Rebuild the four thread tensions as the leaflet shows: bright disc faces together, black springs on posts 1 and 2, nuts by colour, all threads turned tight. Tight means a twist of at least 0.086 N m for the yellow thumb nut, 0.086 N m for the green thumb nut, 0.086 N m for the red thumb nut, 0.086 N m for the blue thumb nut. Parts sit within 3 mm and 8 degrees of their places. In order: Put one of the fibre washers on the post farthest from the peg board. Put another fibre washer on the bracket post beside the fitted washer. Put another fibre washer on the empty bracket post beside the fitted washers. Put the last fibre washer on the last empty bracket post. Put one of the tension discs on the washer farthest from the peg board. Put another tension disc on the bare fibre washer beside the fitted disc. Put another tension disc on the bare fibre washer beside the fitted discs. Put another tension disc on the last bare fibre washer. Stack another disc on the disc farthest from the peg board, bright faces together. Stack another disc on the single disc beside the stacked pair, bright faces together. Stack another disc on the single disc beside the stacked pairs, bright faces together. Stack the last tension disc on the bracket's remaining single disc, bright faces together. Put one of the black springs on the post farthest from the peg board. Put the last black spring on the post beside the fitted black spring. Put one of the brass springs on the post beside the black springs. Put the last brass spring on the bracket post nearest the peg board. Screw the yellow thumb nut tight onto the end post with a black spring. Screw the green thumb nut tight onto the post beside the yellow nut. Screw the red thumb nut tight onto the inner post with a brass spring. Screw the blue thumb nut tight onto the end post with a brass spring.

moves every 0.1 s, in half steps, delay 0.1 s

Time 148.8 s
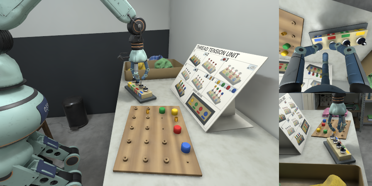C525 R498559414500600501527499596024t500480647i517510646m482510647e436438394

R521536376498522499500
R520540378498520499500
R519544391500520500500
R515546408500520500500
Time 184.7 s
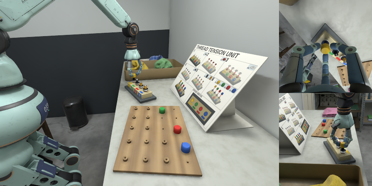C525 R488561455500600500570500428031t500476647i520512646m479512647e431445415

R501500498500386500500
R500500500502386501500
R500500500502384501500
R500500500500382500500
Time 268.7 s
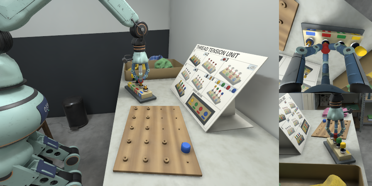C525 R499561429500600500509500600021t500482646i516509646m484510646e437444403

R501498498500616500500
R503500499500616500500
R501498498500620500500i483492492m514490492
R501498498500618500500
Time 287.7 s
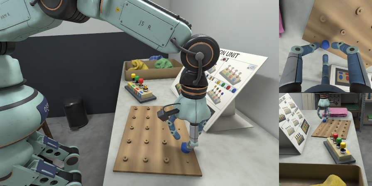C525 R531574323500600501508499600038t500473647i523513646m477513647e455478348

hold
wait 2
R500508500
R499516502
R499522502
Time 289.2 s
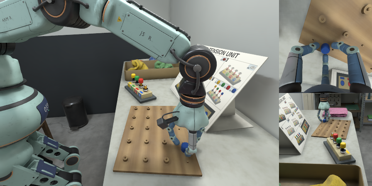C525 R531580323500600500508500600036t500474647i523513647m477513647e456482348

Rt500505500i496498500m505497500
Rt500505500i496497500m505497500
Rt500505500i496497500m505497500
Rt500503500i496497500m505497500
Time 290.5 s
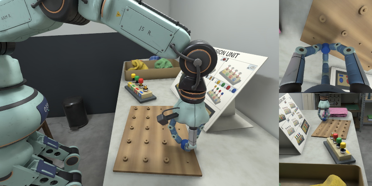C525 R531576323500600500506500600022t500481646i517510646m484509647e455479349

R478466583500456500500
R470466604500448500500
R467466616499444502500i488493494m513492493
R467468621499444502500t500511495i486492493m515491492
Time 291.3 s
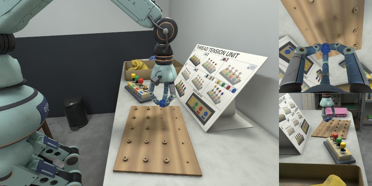C525 R519562367501600500437500578021t500482646i517509646m484509647e447450373

R467478621501446503500t500512494i485492492m516490491
R467480621501446503500t500511495i487493493m514491492
R466482625502446501500t500509496i488494494m513492493
R470486611500446500500
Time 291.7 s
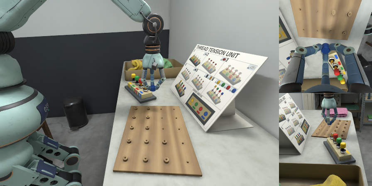C525 R512557394500600500411500545021t500482646i516510646m484509647e442443386

R474494594500446500500i489494495m512493494
R481504568502452501500
R490512539502464501500t500510496i488493494m514492493
R497514517502478501500t500509497i489494495m512492494
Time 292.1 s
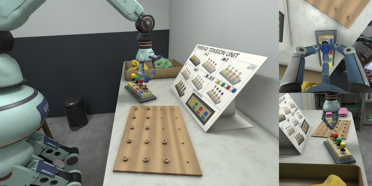C525 R505556416500600500400500504022t500481646i517510646m484509647e438442397

R500510504t500509496
hold
Rm512493494
hold
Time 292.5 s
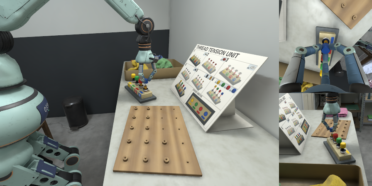C525 R505558417499600500400499497022t500481647i517510646m484509647e439443397

hold
R500502500
hold
R500500500500498500500
hold
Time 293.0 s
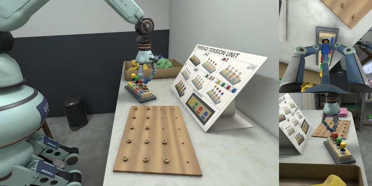C525 R505558417499600500400499498022t500481646i517510646m484509647e439443397

hold
R499502497
R498504496
R498506499
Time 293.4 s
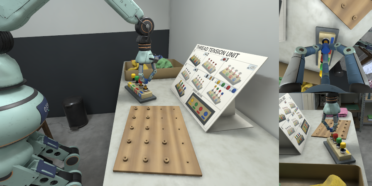C525 R505559417499600500400499497022t500481646i517510646m484509647e439443397

R500510500
R500512500
R500512500500508500500
R499506502500550500500
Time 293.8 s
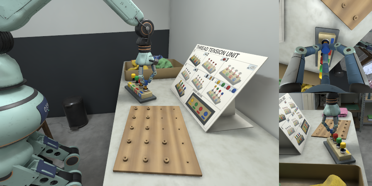C525 R505561417499600500400499497022t500481646i516510646m484509647e439444397

R500502500500594500500
R501502498500614500500t500510496i487493493m514491492
R501502498500616500500t500511495i486492492m515490491
R501502498500616500500t500512494i484491491m517489490
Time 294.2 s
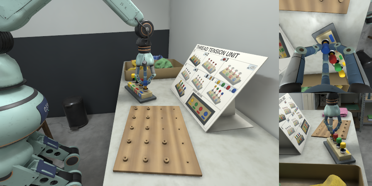C525 R505561417500600501422499562022t500482646i516510646m484510647e440444397

R501502498500618500500
R501502498500616500500
R501502498499616502500
R501502498499616502500
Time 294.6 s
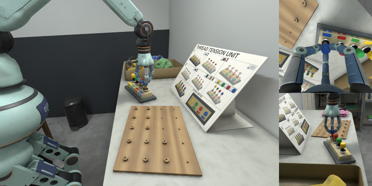C525 R505561417500600500511499599021t500482646i517509646m484510647e439444397

R501502498500616500500
R498502499500614500500
R498502499500616500500
R501502498500616500500
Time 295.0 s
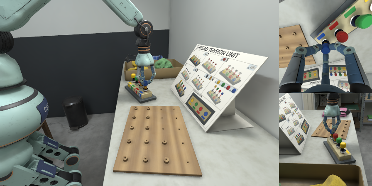C525 R505561417501600500577499564021t500482646i517509646m484510646e439444397

R501502498500616500500
R498502499499616502500t500512495i483492491m515488491
R498502499499616502500
R500502500500616500500
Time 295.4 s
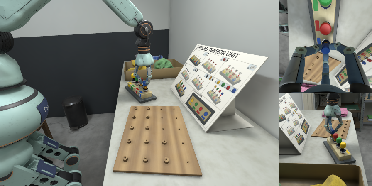C525 R505561417500600500598500480021t500482646i517509646m485510646e439444397

R498502499500616500500
R498502499500616500500
R500502500500616500500
R500502500500618500500
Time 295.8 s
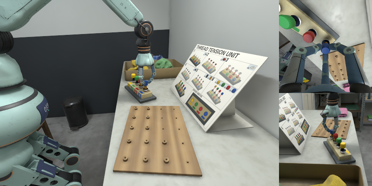C525 R505561417500600500546500411021t500481646i517509646m484509646e439444397

R500502500500616500500
R500502500500616500500
R500502500499616502500
R500502500499616502500
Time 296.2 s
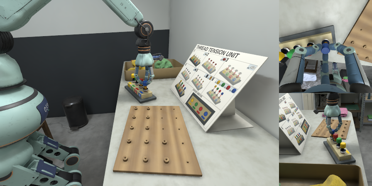C525 R505561417500600500451500413021t500481646i516509646m484509646e440444397

R500502500500608500500i484493492
R500502500500570500500
hold
hold
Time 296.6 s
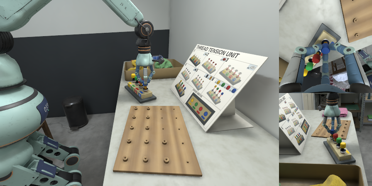C525 R505562417500600500414500449021t500481646i516509646m484509646e440444397

hold
Rt500507497i492496496m508494496
Rt500501500i499500500m501500500
Rt500498500i502501500m498501500
R500502500500490500500t500496500i503502500m497502500
R500502500500450500500
R500500500500408500500
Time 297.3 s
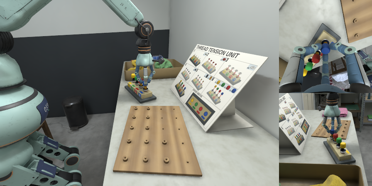C525 R505562417500600500418500443027t500478646i519511646m481510647e440444397

R500498500500386500500m499501500
R500500500500382500500t500499500m499501500
R500500500500384500500i501500501
R500500500501386498500
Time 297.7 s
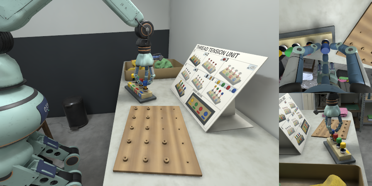C525 R505562417499600500489499401030t500477646i520511646m480512647e440445397

R500500500501384498500
R500500500500382500500
R500500500500382500500i500501500
R500500500500382500500
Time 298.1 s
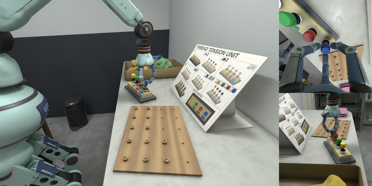C525 R505562417500600500570500429032t500476646i521511647m479512647e439444397

R500498500500384500500
R500498500500384500500
R500500500500384500500
R500500500500382500500
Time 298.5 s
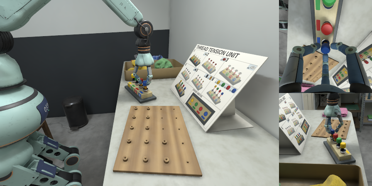C525 R505561417501600500600499510032t500476646i521512647m479512647e439444397

R500500500500384500500
R500500500500384500500
R500500500500384500500
R500500500500384500500
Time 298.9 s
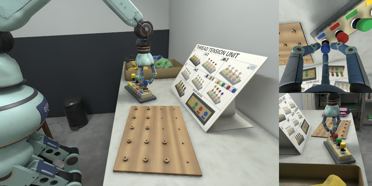C525 R505561417501600501555499583032t500476646i521512647m479512647e439444397

R500500500500384500500
R500500500500384500500
R500500500500382500500
R500500500498384499500
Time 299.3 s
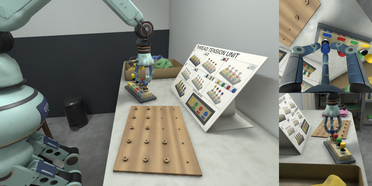C525 R505561417500600501469499595032t500476646i521512647m479512647e439444397

R500500500498384499500
R500500500500382500500
R500500500502384501500
R500500500500390500500
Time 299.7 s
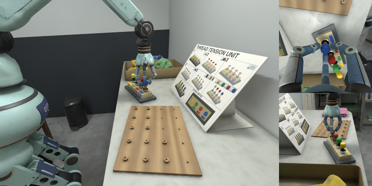C525 R505561417499600500404499526032t500476646i521512647m479512647e440444397

R500500500501432498500
R500500500500478500500
R500500500500496500500
hold
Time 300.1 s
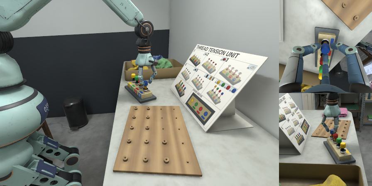C525 R505561417500600500400500496032t500476646i521512647m479512647e440444397

hold
Rt500505500i495497500m505497500
R500500500500502500500
Rt500505500i495497500m505497500
Rt500499500i495497500m501500500
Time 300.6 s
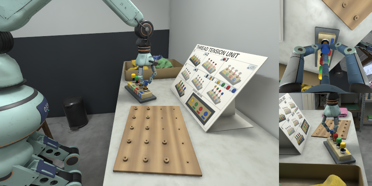C525 R505561417500600500400500496025t500479647i518511647m482510647e439444397

Rt500505498i494496497m507496497
R500500500500510500500t500510495i488493493m513493493
R502500501500550500500
R500500500500592500500t500509496m512493494
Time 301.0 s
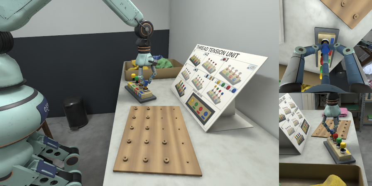C525 R505562417500600500401500513022t500481646i516509647m484510647e440444397

R500498500500610500500t500509496i488493493m512492493
R500498500500616500500t500510496i486492493m513491493
R500500500500618500500t500512495i485491491m515490491
R500498500500618500500i484491491m516490491
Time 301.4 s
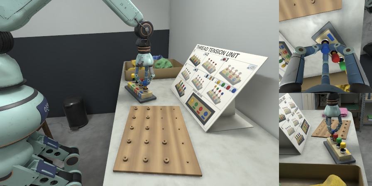C525 R505562417500600500436500577022t500481646i516509646m484510646e439444397

R501498498500618500500
R501500498500616500500
R500498500500616500500
R500498500500616500500
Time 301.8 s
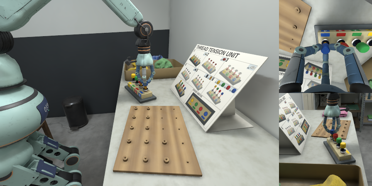C525 R505562417501600500530500595021t500481646i516509646m484510646e439444397

R500500500502618501500
R500500500502618501500
R500498500499620502500
R500498500499618502500m515489491
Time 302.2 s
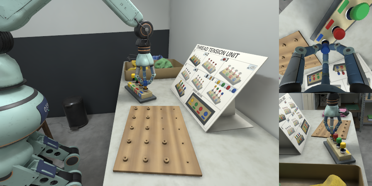C525 R505562417500600500589500546021t500481646i516509646m484510646e439444397

R500500500500616500500
R498500499501616498500
R498498499500616500500
R500498500500616500500
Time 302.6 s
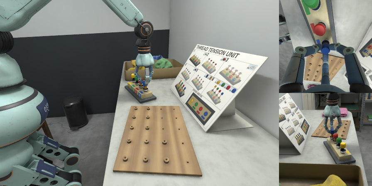C525 R505562417500600500591500459021t500481646i516509646m484509646e439444397

R500500500500618500500
R500500500500618500500
R500500500500616500500
R500500500500616500500
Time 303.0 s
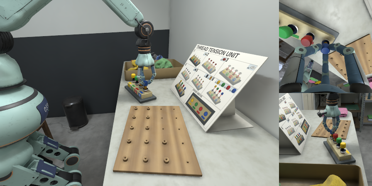C525 R505562417500600500526500403021t500481646i516509646m484509646e440445397

R500498500500616500500
R500500500499616502500
R500500500499618502500
R500500500498610499500
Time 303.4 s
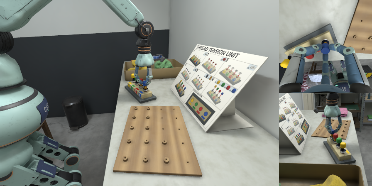C525 R505562417499600500433500426021t500481646i516509646m484509646e440445397

R500500500498568499500
R500498500500524500500
hold
hold
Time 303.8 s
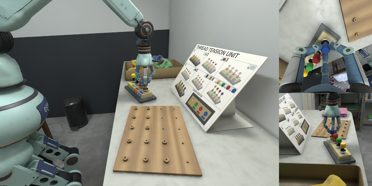C525 R505562417500600500414500450021t500481646i516509646m484509646e440444397

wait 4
Rt500506497i492495496m508494496
Rt500499500i499500500m501500500
Rt500498500i502501500m498501500
R500498500500492500500t500497500i503502500m497502500
R500498500500450500500
R500500500500406500500
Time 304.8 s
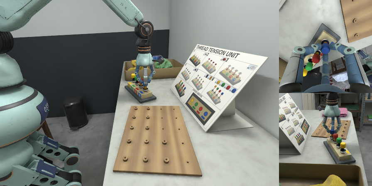C525 R505561417500600500418500443027t500478646i518511647m481511647e440444397

R500500500500386500500i502501500m499501500
R500500500500384500500t500499500
R500500500500386500500
R500500500500382500500i501500500
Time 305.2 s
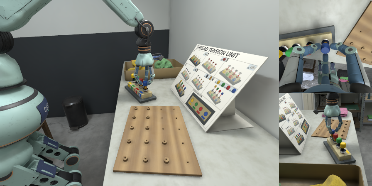C525 R505561417500600500499500400031t500477646i520512647m480512647e439444397

R500500500500382500500
R500500500500382500500
R500500500500384500500
R500500500502382501500
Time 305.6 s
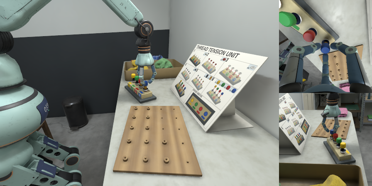C525 R505561417500600499570499428031t500476646i521512647m480512647e439444397

R500500500502382501500
R500500500500384500500
R500500500500384500500
R500500500500382500500
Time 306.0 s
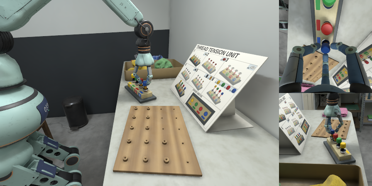C525 R505561417500600500598500520031t500476646i521512647m480512647e439444397

R500500500500384500500
R500498500500384500500
R500500500500382500500
R500500500500380500500
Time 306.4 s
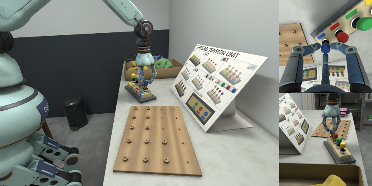C525 R505561417500600500546500589031t500476646i521512647m480512647e439444397

R500500500500380500500
R500500500500382500500
R500500500500384500500
R500500500500386500500
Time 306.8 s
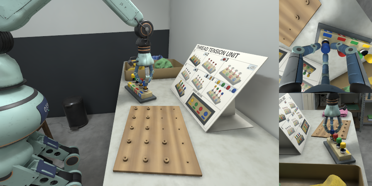C525 R505561417500600500470500595031t500476646i521512647m480512647e439444397

R500500500500382500500
R500500500500384500500
R500498500500382500500
R500500500500392500500
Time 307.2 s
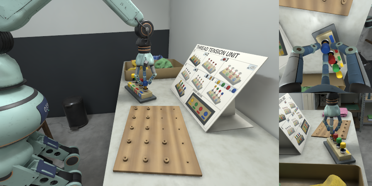C525 R505561417500600500407500536031t500476646i521512647m480512647e439444397

R500500500500432500500
hold
hold
hold
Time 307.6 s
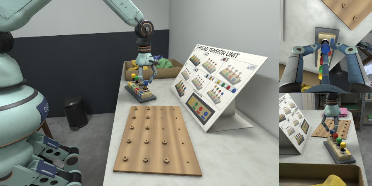C525 R505561417500600500400500496031t500476646i521512647m480512647e439444397

hold
hold
hold
R500502500
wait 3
Rt500504500i496497500m505497500
hold
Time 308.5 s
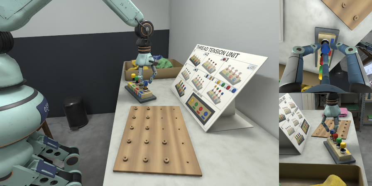C525 R505561417500600500400500496031t500476646i521512647m480512647e440444397

Rt500504500i496497500m505497500
Rt500504500i495498500m500500499
R500500500t500502500i496498499m505497498
R500500500500510500500t500506497i491495495m511493494
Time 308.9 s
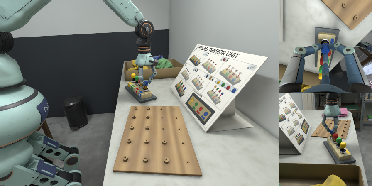C525 R505561417500600500400500496024t500480647i517510647m482510647e440444397

R500500500500550500500t500509496i488493493m514492493
R500500500500592500500
R500500500500610500500t500509496i488494494
R500500500500616500500t500510495i486493493m515491492
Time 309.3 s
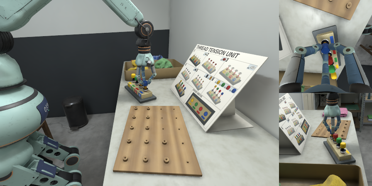C525 R505562417500600500409500542022t500481646i516509646m484510647e440444397

R500500500500618500500t500511495i485493492m516490492
R500500500500616500500t500512495i484492491m517489491
R500498500500616500500
R500498500500616500500
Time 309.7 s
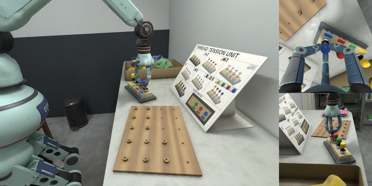C525 R505562417500600500475500597021t500481646i516509646m484510647e439444397

R500500500500616500500
R500500500500618500500
R500500500500620500500
R501500498500616500500
